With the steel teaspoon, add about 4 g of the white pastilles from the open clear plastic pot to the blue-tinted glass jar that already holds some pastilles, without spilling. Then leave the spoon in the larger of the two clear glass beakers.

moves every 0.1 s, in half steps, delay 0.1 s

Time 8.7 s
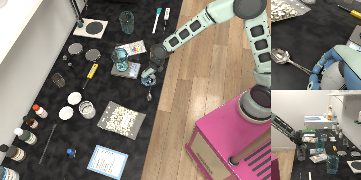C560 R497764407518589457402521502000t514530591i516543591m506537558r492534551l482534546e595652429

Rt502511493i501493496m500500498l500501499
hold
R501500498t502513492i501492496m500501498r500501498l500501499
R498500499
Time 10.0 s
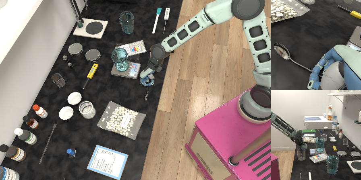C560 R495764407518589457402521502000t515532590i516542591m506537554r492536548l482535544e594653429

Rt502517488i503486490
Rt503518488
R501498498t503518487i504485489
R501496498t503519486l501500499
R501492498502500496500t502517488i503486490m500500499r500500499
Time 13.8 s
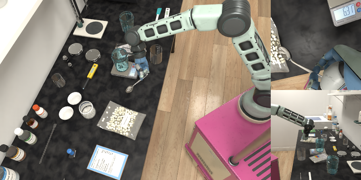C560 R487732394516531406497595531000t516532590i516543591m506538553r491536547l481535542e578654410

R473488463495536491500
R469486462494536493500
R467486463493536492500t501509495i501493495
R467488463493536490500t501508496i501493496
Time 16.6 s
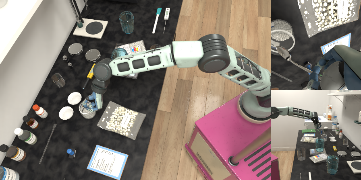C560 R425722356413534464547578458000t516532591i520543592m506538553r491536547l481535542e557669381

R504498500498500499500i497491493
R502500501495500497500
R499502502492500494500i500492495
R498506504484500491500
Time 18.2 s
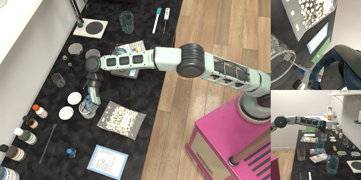C560 R421735360426541447566530431000t516532590i516543592m506538553r491536547l481535542e541690390

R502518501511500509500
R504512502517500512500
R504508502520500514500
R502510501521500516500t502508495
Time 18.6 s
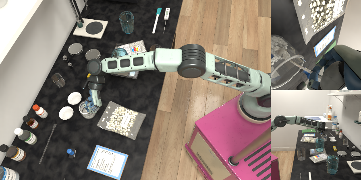C560 R421738360423540450564541435000t516532590i516543591m506538553r491536547l481535542e542687387

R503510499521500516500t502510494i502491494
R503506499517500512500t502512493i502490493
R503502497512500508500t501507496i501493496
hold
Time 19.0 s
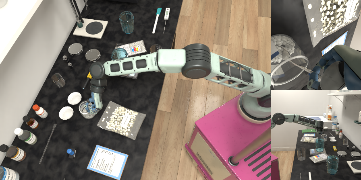C560 R421740361419538455559556441000t516533590i516543591m506538553r491536547l481535542e545683384

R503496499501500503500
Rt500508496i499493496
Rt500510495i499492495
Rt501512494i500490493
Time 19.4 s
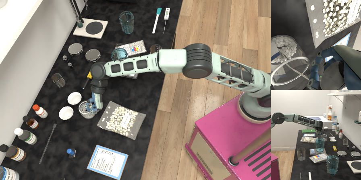C560 R421741361419538456558557442000t515534589i518541591m506538553r491536547l481535542e545683384

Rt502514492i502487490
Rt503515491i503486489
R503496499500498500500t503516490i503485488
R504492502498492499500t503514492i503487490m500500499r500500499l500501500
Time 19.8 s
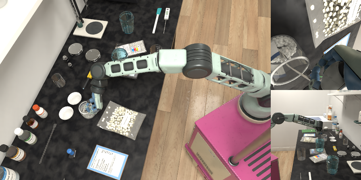C560 R421741361419538455558557442000t514535590i516542591m506538553r491536547l481535542e545683384

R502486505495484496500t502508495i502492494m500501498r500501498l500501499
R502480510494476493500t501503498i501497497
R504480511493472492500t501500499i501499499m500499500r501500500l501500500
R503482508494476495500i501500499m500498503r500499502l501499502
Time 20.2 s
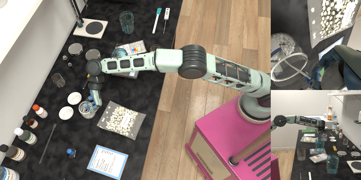C560 R422737362429539442570552450000t514534589i517542591m506539551r491537545l481536541e540691388

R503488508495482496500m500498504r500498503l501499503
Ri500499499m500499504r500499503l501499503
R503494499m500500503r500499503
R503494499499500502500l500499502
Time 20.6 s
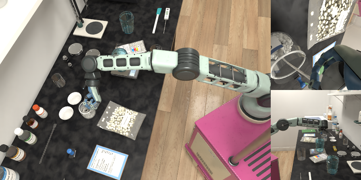C560 R422736363435540435574550455000t515533589i517543591m506537556r492535549l482534545e537697391

hold
Rm500500501
Rt500501500i500499500
Rt500497504i499505506m499499506
Rt499485513i498522515m499503525r500500501
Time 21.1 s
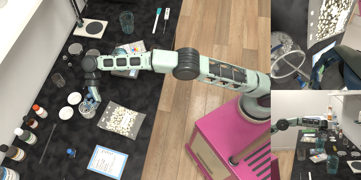C560 R422736363435539435574550455000t515533591i517544593m505537558r492535550l482534546e537697391

Rt498467515i500534514m499522542r500500502l501500501
Rt498462509i504538505m499545540r500501503l500500501
Rt500474502i505523499m499548522l500500501
Rt500486498i503511498m502532506r500500502l500500501
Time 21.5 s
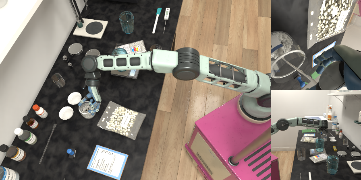C560 R422736363435539435574550455073t513495605i519585606m504575606r492535553l482534547e537697391

Rt500494498i501504498m501515499l500500501
Rm501505499l500500501
Rt500507501i500495500m501495499r500499501l501499502
Rt500513501i500489500m500488500l501499502
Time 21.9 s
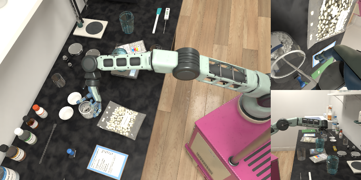C560 R422736363435539435574550455081t513491604i520584606m505588605r492535554l482533548e537697391

R501498498t500515501m500488500r500499501
R501498498500498500500t500512500m500488500
R502498496t500512500i500493499m500488500
R502498496501498498500t500513500i500489500m500488500
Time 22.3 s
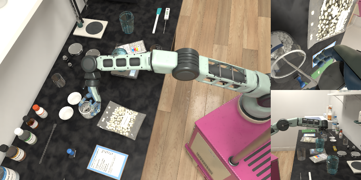C560 R422736363435539435575550456052t513508605i520574605m505571605r492534555l482532550e537698391

R502498496t500512500i500488500m500488500
R499498497t500510500i500488500m500488500
R499496497500498500500t500509500i500488500m500490500
R499500497t500505498i500497499m500498499
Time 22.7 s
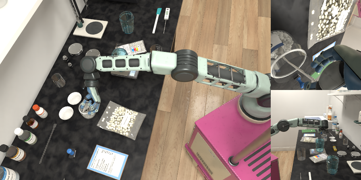C560 R421737362436540434576549457023t513522605i520558606m505557605r492534555l482532550e535700391

R499500497501498498500t499500500i500498500m500499500
R500498496t500503499i500497499m500497499
R500498496501498498500t501515496i499490498m500491498r500500498l500501499
R500498496t500499500i500500501m500500501r500500499l500500499
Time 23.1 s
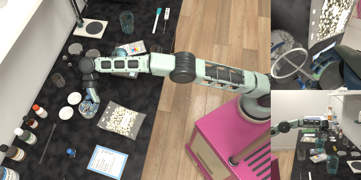C560 R421737361438541433577548458012t513528603i519552604m505552604r492534555l482533550e534704391

R499500497501498498500t500502500i500499500m500499500l500500501
R502500496t499493502i501503501m500503501r500500501l500500501
R501500498500498500500t500497501
R501496498498498499500
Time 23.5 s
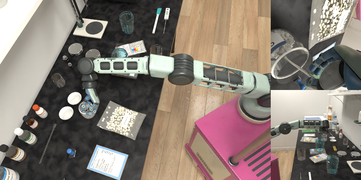C560 R420738361439542433578548459015t513526604i520553605m505553605r492534555l482533550e532707391

R501498498
hold
R502496496
hold
